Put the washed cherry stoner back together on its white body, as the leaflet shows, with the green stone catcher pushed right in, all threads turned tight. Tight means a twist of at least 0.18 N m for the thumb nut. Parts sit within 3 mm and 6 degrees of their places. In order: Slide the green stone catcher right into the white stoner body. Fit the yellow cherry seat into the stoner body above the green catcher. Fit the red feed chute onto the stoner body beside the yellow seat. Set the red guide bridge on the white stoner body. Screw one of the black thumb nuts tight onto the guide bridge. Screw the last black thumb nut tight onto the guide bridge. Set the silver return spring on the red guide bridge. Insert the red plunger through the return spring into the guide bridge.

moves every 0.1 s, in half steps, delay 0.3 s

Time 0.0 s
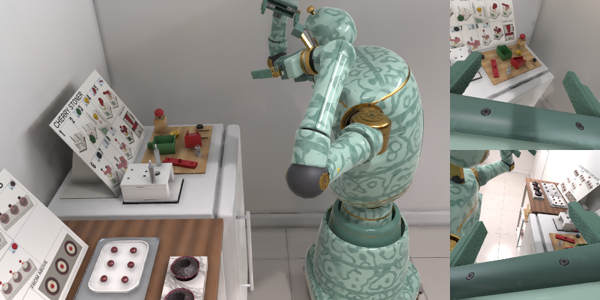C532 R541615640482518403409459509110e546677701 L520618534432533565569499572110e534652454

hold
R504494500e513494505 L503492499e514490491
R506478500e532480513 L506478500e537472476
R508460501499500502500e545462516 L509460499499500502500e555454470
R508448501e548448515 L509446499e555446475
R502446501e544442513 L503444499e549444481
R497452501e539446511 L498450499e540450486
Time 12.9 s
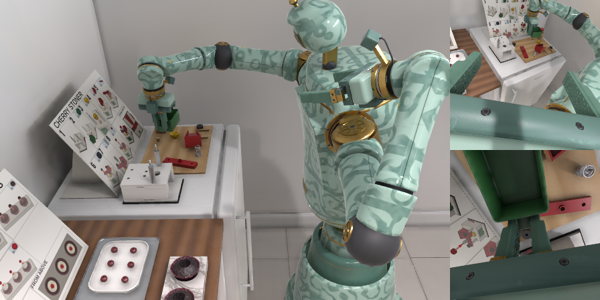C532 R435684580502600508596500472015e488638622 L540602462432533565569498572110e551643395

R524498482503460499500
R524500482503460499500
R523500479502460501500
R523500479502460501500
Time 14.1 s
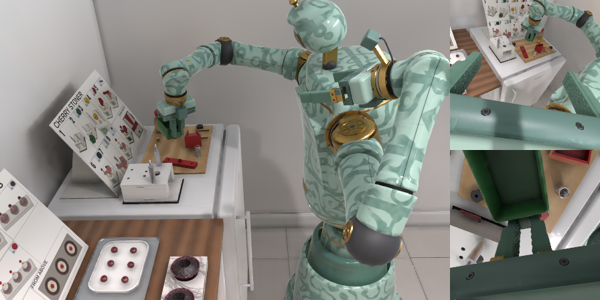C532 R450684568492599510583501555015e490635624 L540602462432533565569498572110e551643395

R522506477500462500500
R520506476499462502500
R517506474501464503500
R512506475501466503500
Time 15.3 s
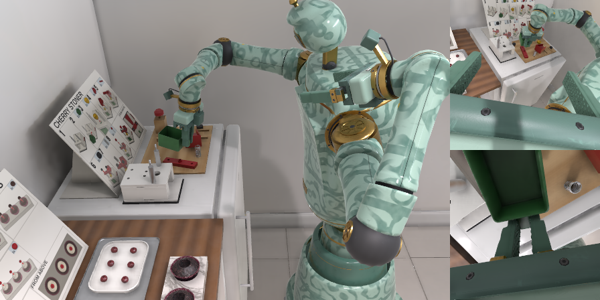C532 R457686558486599504542502591015e489635623 L540601462432533565569498572110e551643395

R568522448496480490500
R559534429497474486500
R543542420498472484500
R522548418497474486500
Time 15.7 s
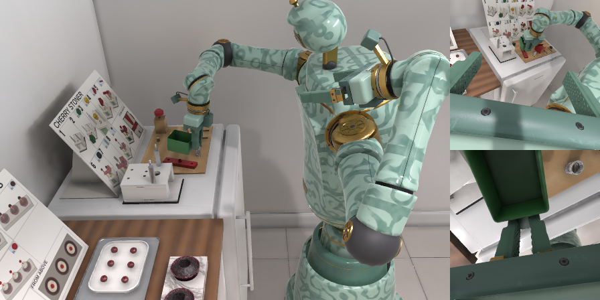C532 R468689552490600502532501595015e488637621 L540602462432533565569498572110e551643395

R505550422496476488500
R490544444497482490500
R481534467499486493500
R480522486
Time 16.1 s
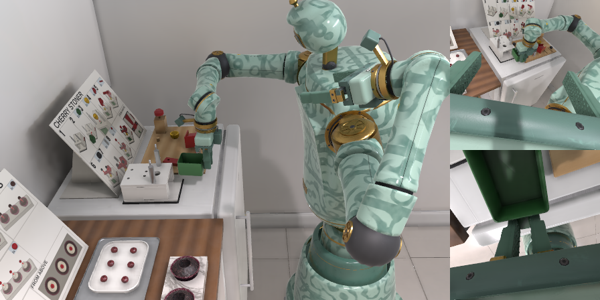C532 R474697537500600500516500599015e485642610 L540602462432533565569498573110e551643395

R482510497499498497500
R484504502499500497500
R484502502
R484500502
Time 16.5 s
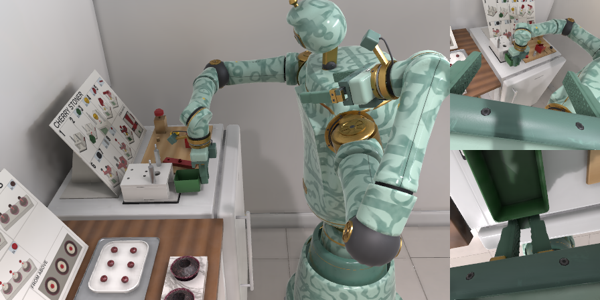C532 R470704531505600499507501600015e483647601 L540602462432533565569498572110e551643395

R484500502
R484500502
R484500502
hold
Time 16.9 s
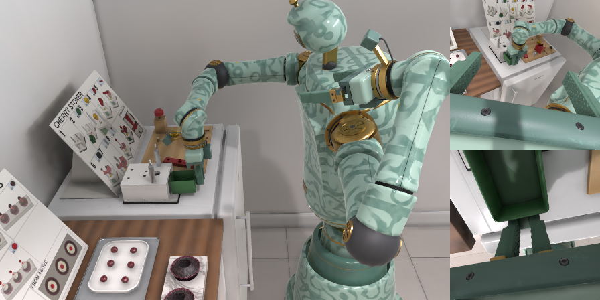C532 R467704531506600499507501600015e483647601 L540602462432533565569498572110e551643395

R483500500
hold
hold
R498500499e501508503
R513498499
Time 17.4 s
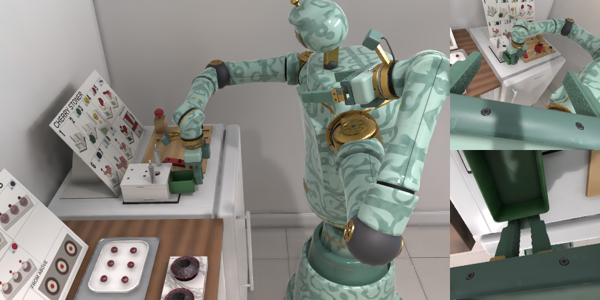C532 R467704531507600499506501600015e483647601 L540602462432533565569499572110e551643395

R522494504499504502500
R523488513501506503500
R507482525502510505500
R491478533501512507500
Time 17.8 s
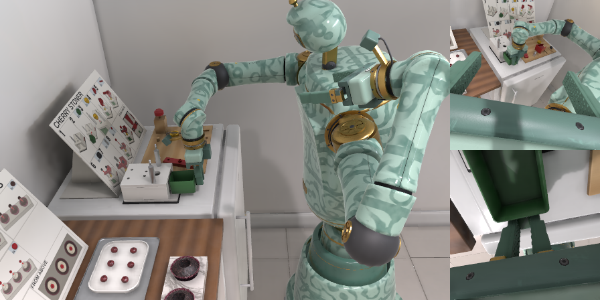C532 R468704531506600498507501600015e483648601 L539602462432533565569498572110e551643395

R481476536501514507500
R481474538501514509500
R481472538503514510500
R474472539502516512500
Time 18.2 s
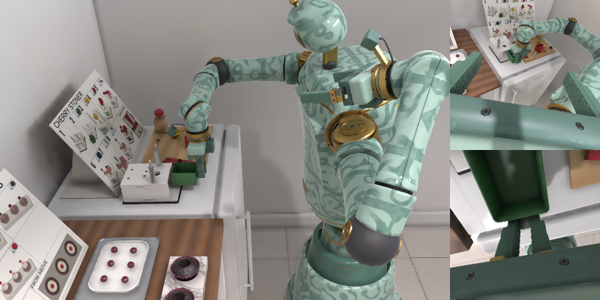C532 R468700536502600499515501599015e484646606 L539602462432533565569498572110e551643395

R466474542503518514500
R461474545502520516500
R459472544502522516500
R453474548502524516500
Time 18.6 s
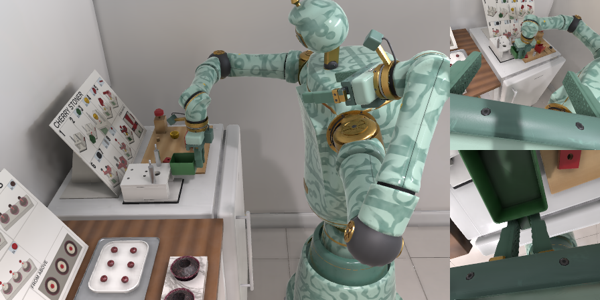C532 R467695543499600500522500598017e485643612 L541602462432533565569498572110e551643395

R447476548503524519500
R493506501500500500500
R499522487501496496500
hold
